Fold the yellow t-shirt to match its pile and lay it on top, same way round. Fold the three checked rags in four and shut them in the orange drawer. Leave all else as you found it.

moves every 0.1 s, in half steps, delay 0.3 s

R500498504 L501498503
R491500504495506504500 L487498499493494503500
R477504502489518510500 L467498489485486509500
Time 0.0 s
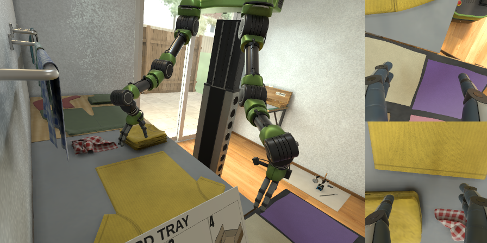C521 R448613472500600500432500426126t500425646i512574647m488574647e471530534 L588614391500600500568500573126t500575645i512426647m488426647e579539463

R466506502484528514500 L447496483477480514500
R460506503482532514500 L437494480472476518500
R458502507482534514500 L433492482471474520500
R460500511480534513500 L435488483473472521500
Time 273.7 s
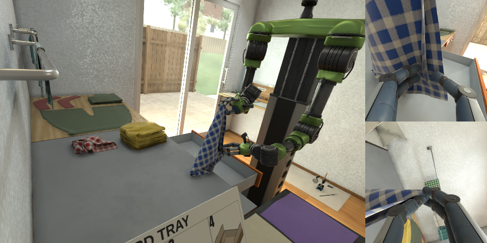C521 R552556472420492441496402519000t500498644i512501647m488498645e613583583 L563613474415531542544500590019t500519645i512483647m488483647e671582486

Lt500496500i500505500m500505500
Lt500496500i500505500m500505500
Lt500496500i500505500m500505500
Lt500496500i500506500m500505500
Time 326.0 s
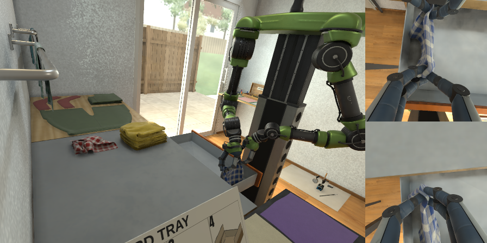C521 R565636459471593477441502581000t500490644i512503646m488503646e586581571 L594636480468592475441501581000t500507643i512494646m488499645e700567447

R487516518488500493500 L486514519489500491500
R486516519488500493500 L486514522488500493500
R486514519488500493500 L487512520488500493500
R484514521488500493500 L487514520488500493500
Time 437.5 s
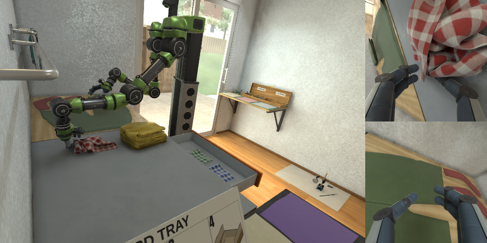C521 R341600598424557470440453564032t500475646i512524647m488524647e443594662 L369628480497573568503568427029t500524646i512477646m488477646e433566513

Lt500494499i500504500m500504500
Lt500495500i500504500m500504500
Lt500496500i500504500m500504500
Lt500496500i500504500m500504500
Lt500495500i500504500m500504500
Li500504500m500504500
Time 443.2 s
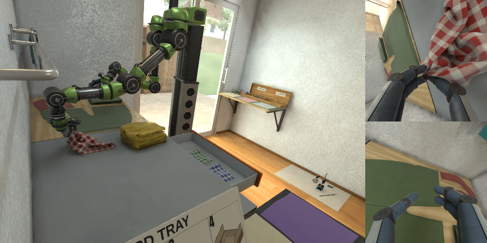C521 R341589598424557470440453564032t500475646i512524647m488524647e443582662 L365615480496570571504571430000t500507646i512493647m488495647e430550510

hold
L508486503508492503500
L512474500516484505500
L517464496520478506500
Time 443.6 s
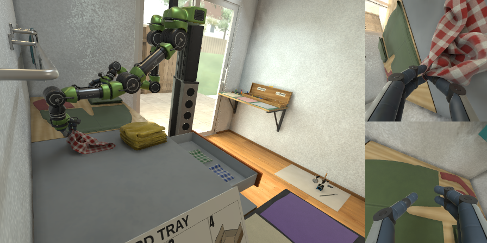C521 R341588598424557470440453564032t500475646i512524647m488524647e443583662 L365614480496570571504571430000t500507646i512493647m488495647e430550511

L518462497523478505500
L518462497523478505500
L517462499523478505500
L516462501522476507500
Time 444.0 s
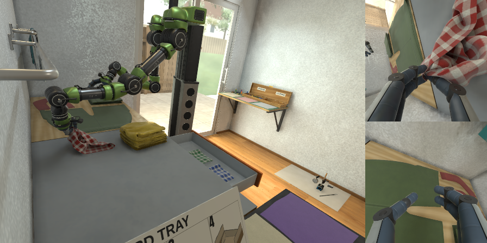C521 R341588598424557470440453564032t500475646i512524647m488524647e443583662 L367610480487563577509578438000t500507646i512493647m488495647e433552509

L516462501522478507500
L519462500522478507500
L519462500522478507500
L517462499522476507500
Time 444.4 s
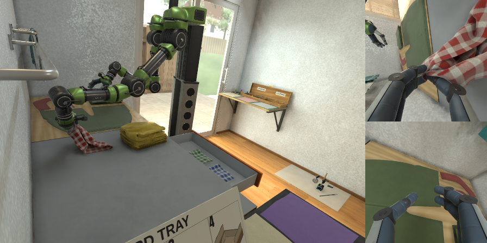C521 R341588597424557470440453564032t500475646i512524647m488524647e443583662 L369604479474552582514585450000t500507646i512493647m488495647e438554508

L516462501522476507500
L517458499521476508500
L520452498517474511500
L523446498516472512500
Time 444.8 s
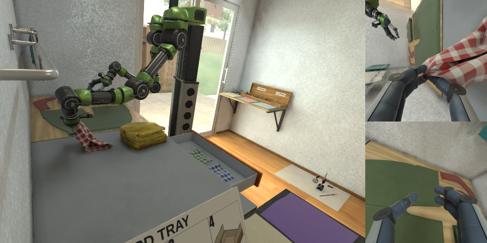C521 R341588597424557470440453564032t500475646i512524647m488524647e443583662 L371597479461540583517591463000t500507646i512493647m488495647e443557508

L522446499514472511500
L522446499514470511500
L520446498513472513500
L520444498515470514500
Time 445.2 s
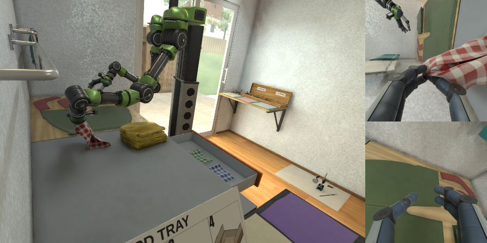C521 R341588597424557470440453564032t500475646i512524647m488524647e443583662 L374589478446530579516595474000t500507646i512493647m488495647e450562510

L520444498515472514500
L522446499516470512500
L520446498516472512500
L520446498513470513500
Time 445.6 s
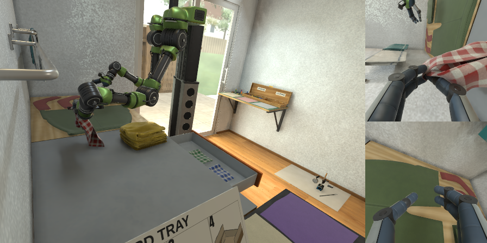C521 R341588597424557470440453564032t500475646i512524647m488524647e443583662 L377580477432520570512598484000t500507646i512493647m488495647e456567514

L520448498513472513500
L514462500
L509480501506490506500
hold
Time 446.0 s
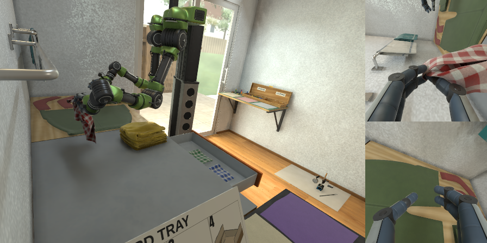C521 R341588597424557470440453564032t500475646i512524647m488524647e443583662 L380571476419510558508600494000t500507646i512493647m488495647e462571519

L501498503
hold
hold
hold
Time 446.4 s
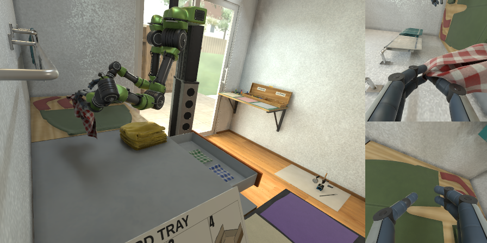C521 R341588597424557470440453564032t500475646i512524647m488524647e443583662 L381568476417506555505600497000t500507646i512493647m488495647e463572520

hold
hold
hold
hold
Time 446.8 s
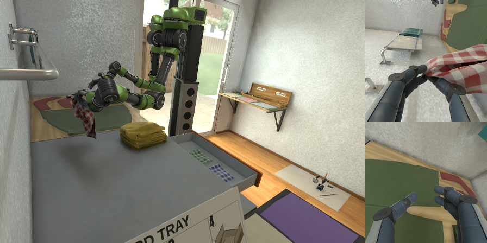C521 R341588597424557470440453564032t500475646i512524647m488524647e443583662 L381568476417506555505600497000t500507646i512493647m488495647e463572520

hold
hold
hold
hold
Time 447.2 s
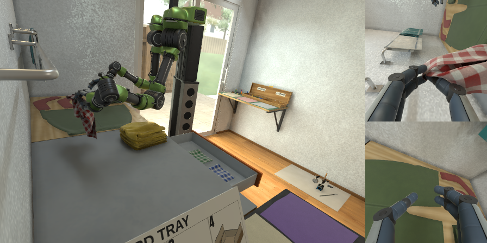C521 R341588597424557470440453564032t500475646i512524647m488524647e443583662 L381568476417506555505600497000t500507646i512493647m488495647e463572520

hold
hold
hold
hold
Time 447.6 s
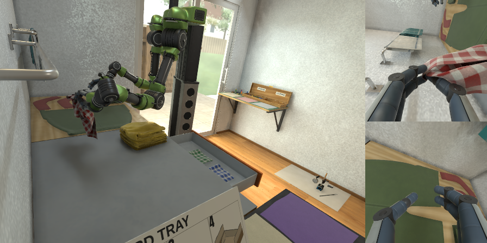C521 R341588597424557470440453564032t500475646i512524647m488524647e443583662 L381568476417506555505600497000t500507646i512493647m488495647e463572520

hold
hold
hold
L490488515502498501500
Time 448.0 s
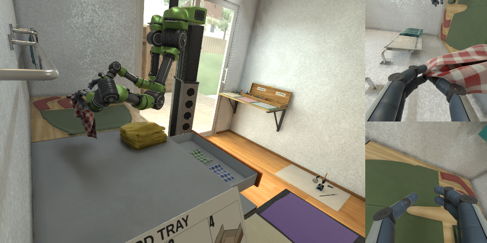C521 R341588597424557470440453564032t500475646i512524647m488524647e443583662 L381568476417506555505600497000t500507646i512493647m488495647e463572520

L479478527502496504500
L467470538503496507500
L464466539503496507500
L464466539503494507500
L466466540503494507500
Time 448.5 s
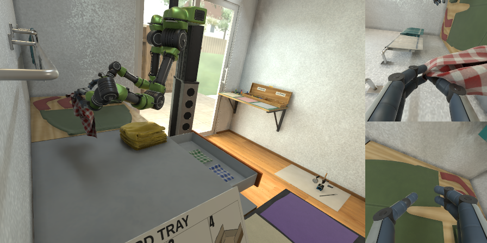C521 R341588597424557470440453564032t500475646i512524647m488524647e443583662 L378566479416504554504600498000t500507646i512493647m488495647e463573522

L466466540505494508500
L466466540505496508500
L466466540505496508500
L463468540503494507500
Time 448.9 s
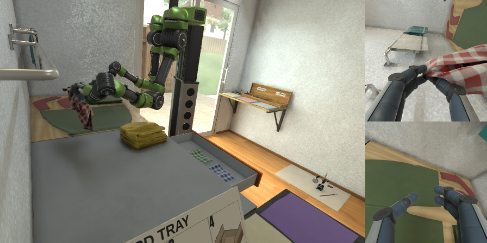C521 R341588597424557470440453564032t500475646i512524647m488524647e443583662 L371560485414500551500600500000t500507646i512493647m488495647e462574525

L464468541503494507500
L466466540503494507500
L466466540505494508500
L465466537505494508500
